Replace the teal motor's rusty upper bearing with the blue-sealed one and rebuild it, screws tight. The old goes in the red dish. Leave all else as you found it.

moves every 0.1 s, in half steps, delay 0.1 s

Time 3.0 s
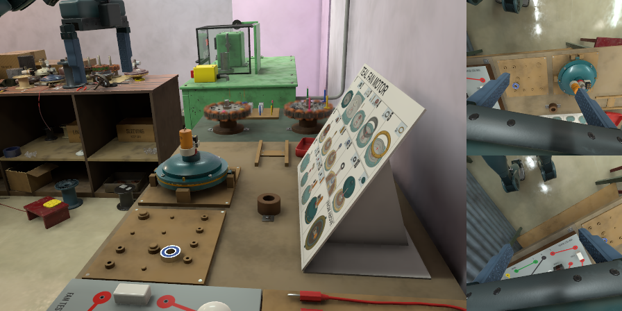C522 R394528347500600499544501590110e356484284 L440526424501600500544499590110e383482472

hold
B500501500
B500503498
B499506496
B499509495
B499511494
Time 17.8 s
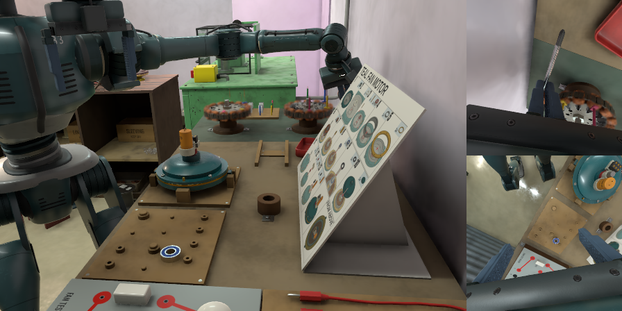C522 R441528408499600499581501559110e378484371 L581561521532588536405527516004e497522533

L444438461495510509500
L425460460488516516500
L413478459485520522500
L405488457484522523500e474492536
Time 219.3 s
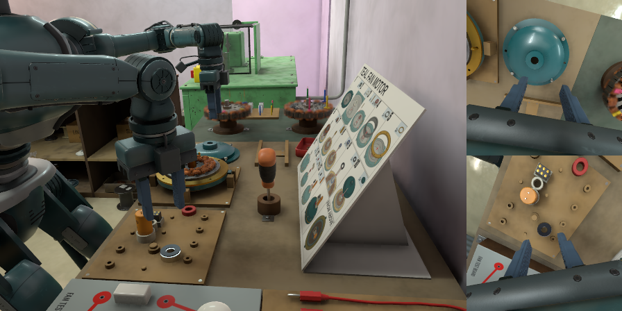C522 R468576382497600506582499558044e414510329 L486571509501600499517501599054e443520572

R500502500499498499500 L497502500
R501518499493496496500 L482502502501498501500
R503534497486494495500 L468502505500496503500
R501528499490494496500 L475502504500496503500
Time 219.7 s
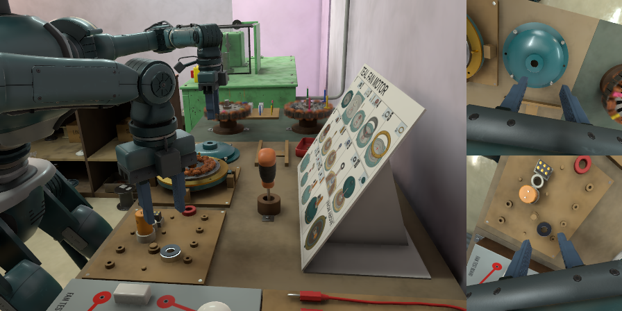C522 R468580382499600500580501561044e416511330 L481571510500600499515501599054e442520573

hold
R499500499500500500500
hold
hold
hold
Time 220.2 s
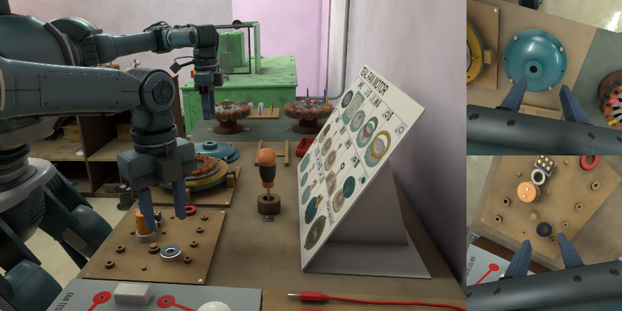C522 R468581382500600499579501561044e416511330 L481571510500600499514501599054e442520573

L500498500
hold
L499498499
hold
L500500500
hold
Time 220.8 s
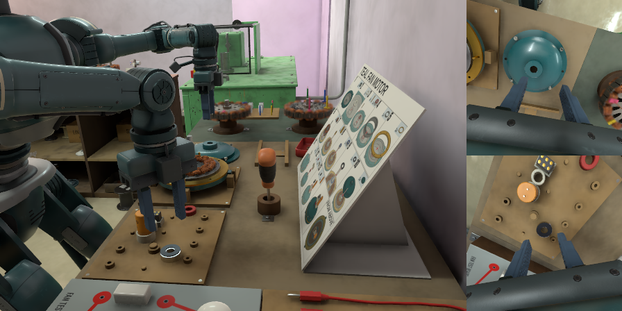C522 R468581382500600499579501561044e416511330 L481571510500600499514501599054e442520573

R500514500500500500497
R500536500
R500552500
R501556501
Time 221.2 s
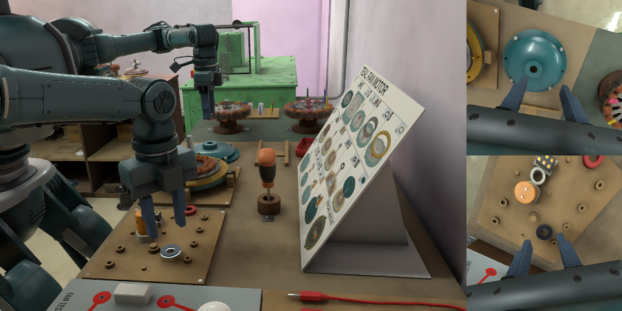C522 R468589381500600499579501561041e417514331 L481571510500600499514501599054e442520573

R501552501
R500540500
R500524500
R500510500
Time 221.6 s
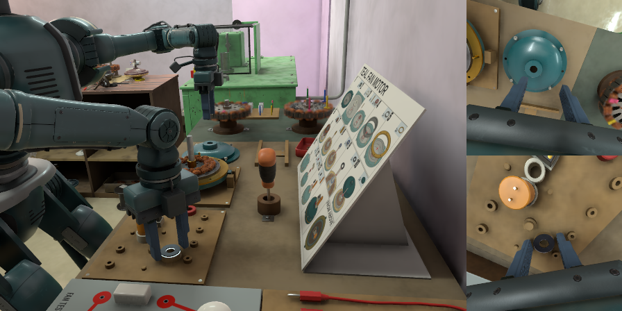C522 R468596382500600499579501561041e419518331 L481571510500600499514501599054e442520573

hold
hold
R500500500500500500460
hold
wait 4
